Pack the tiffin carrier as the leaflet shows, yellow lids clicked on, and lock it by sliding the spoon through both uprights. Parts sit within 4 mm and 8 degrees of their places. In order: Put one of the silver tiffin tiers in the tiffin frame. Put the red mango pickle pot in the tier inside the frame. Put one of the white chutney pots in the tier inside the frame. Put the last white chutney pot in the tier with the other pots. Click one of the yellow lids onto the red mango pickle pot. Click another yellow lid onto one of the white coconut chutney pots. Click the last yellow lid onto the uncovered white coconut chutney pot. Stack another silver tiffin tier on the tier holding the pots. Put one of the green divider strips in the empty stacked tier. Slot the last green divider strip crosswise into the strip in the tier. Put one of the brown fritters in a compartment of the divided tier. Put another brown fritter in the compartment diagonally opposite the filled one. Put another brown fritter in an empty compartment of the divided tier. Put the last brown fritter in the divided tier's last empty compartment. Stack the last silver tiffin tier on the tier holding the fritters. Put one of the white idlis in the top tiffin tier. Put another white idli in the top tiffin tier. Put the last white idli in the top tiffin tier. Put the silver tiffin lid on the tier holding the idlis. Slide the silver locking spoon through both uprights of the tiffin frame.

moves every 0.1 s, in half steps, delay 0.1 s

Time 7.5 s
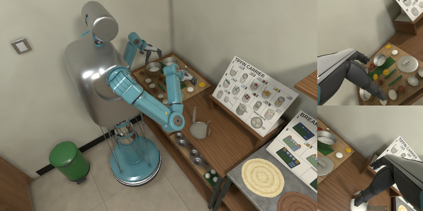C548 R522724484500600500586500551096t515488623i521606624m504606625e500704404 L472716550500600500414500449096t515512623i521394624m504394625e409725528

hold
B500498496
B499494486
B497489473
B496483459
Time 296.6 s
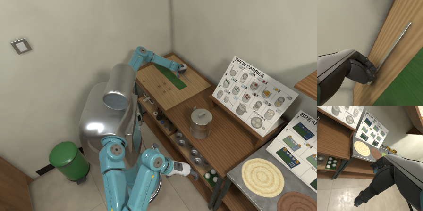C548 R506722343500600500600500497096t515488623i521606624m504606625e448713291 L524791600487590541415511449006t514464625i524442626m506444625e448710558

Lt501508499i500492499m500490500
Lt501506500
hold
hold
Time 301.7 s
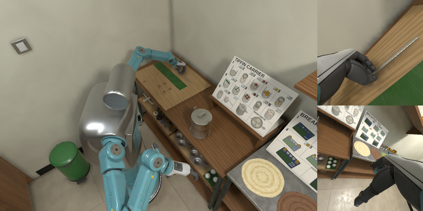C548 R506722343500600500600500497096t515488623i521606624m504606625e448713291 L524791601498600504414500449009t515466624i524441626m507443625e447709558

Li499506500m500499500
Li500506500
Lt500499500i500504500m500501500
Lt500494499i499502499m500503499
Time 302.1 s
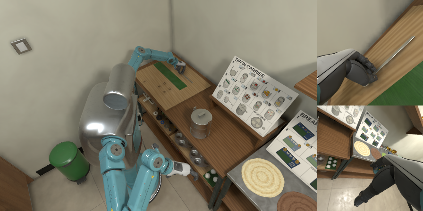C548 R506722343500600500600500497096t515488623i521606624m504606625e448713291 L524791601498600504414500449008t515467624i524446626m507443626e447709558

Lt501490498i499503498m500504498
L500502500t501489497i498504497m500504498
L500492500i499505497
L499476499t501490497i499507498m499505498
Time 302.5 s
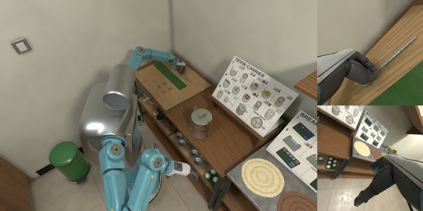C548 R506722343500600500600500497096t515488623i521606624m504606625e448713291 L524791601498600504414500449004t515464624i524445626m507445625e447709558

L502450493
L502430482500502500500
L501426453500514500500
L502430426500526500500
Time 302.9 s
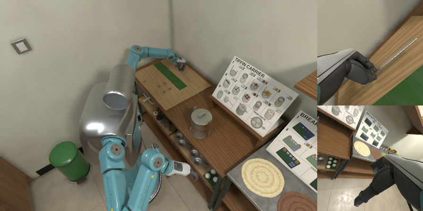C548 R506722343500600500600500497096t515488623i521606624m504606625e448713291 L524780598497600504413500450004t515464624i524446626m506445625e442707559

L504440411499534499500
L504452408497538500500e467498502
L504460408497540500500e477502501
L504466411497540500500e484502500
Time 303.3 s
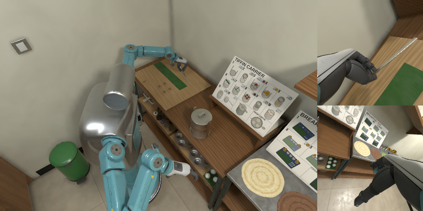C548 R506722343500600500600500497096t515488623i521606624m504606625e449713291 L524768579499600504404500473004t515464624i524446626m506445625e432705559

L504470414497540500500e491502502
L504474417499540501500
L505476421499538501500
L504478424497538500500
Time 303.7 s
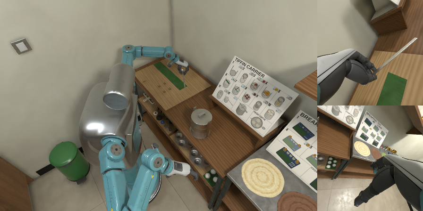C548 R506722343500600500600500497096t515488623i521606624m504606625e448713291 L525762561500600504400500502004t515464624i524446626m506445625e429705559

L503480425497538500500
L503480425499538501500i498505498m500504499
L504482427499538501500t502493498i498504498m500503499
L504482429499540501500
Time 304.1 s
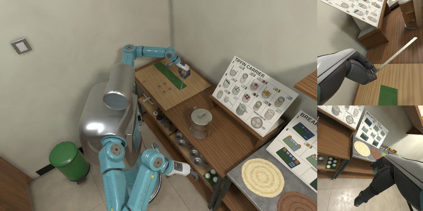C548 R506722343500600500600500497096t515488623i521606624m504606625e448713291 L526757545501600503404500530004t515464624i524446626m506445625e431705559

L503484431497538500500
L503486431496538501500
L504486432499538501500
L504486432499538501500
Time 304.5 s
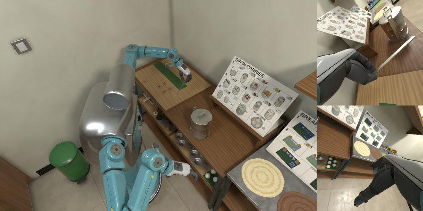C548 R506722343500600500600500497096t515488623i521606624m504606625e449713291 L526754530501600502417500555004t515465624i523445625m506445625e436704559

L503486431499538501500
L503488431499538501500
L503488434499538501500
L504488435499538501500
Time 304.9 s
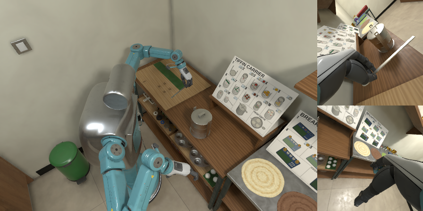C548 R506722343500600500600500497096t515488623i521606624m504606625e448713291 L527751515501600501436500577004t515465624i523445625m506446625e445704559

L503488434499538501500
L504490432499538501500e555488486
L504490432499538501500
L504490432500538500500
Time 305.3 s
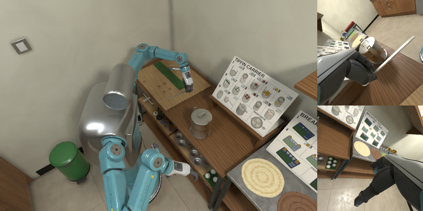C548 R506722343500600500600500497096t515488623i521606624m504606625e449713291 L528749501500600500460500592004t515465624i523445625m506446625e455703556

L501492432500538500500
L501492432499538501500
L504492432499538501500
L504492429499538501500t500492498i500504499
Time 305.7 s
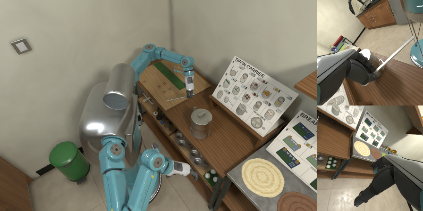C548 R506722343500600500600500497096t515488623i521606624m504606625e449713291 L528747488500600500484500599004t515465624i523445625m506446625e468701551

L504492429501538501500
L503492428501538501500
L503492428499538501500e561494448
L504494427499536501500e559490443
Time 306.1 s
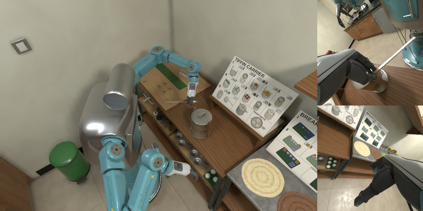C548 R506722343500600500600500497096t515488623i521606624m504606625e449713291 L529745471498600500516500599004t515464624i524445626m506445625e482701542

L503494425500536500500
L503494422500538500500t501491497i499505498m500504498
L503494419500538500500t501490497
L505494418500538500500t501489497i498506498m499505498
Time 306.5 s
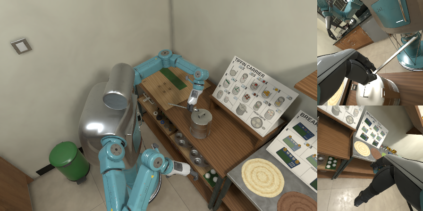C548 R506722343500600500600500497096t515488623i521606624m504606625e448712291 L529744457498600501540500592004t515464624i524445626m507445625e494700528

L504496417500538500500i498505498e550494405
L502498412501538501500e543492398
L504496408501538499500e536496390
L506496404501538499500e527498380
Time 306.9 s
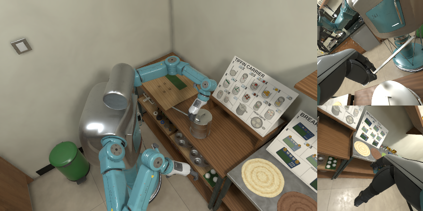C548 R506722343500600500600500497096t515488623i521606624m504606625e449713291 L530743437497600502567500575004t515464625i524445626m506446625e505699508

L505498400500536500500e518498366
L503500401500532500500e507498360
L503502419500526500500e494500379
L503502444501518499500
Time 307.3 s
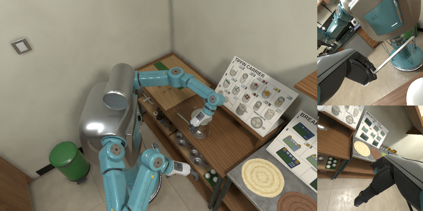C548 R506722343500600500600500497096t515488623i521606624m504606625e448712291 L531743416498600503583501555004t515464625i524445626m506446625e508699480

L502502472
hold
hold
hold
